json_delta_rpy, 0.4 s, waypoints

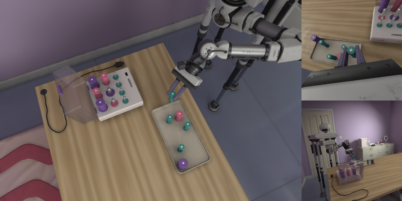R 697 109 138, 75 1 -66, 1 -100 -1, 22. Base. Camera 1021 330 959, -27 -29 -92, -73 68 0

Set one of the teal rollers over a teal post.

{"arm": {"position": {"x": 48.7, "y": -152.5, "z": 28.7}, "rotation": {"roll": 0.2, "pitch": -0.6, "yaw": -7.0}, "grip": 0.00}}
